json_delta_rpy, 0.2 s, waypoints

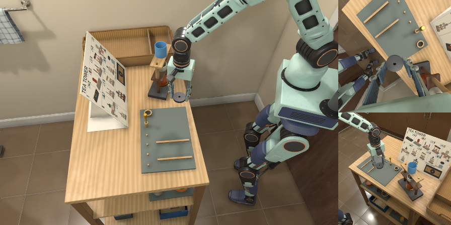R 489 161 180, 1 0 -100, 100 6 1, 54. Base. Camera 308 851 969, 19 -58 -79, -95 -31 0

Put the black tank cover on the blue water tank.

{"arm": {"position": {"x": 21.2, "y": -28.0, "z": 37.3}, "rotation": {"roll": -0.1, "pitch": 0.2, "yaw": 0.0}, "grip": 0.36}}
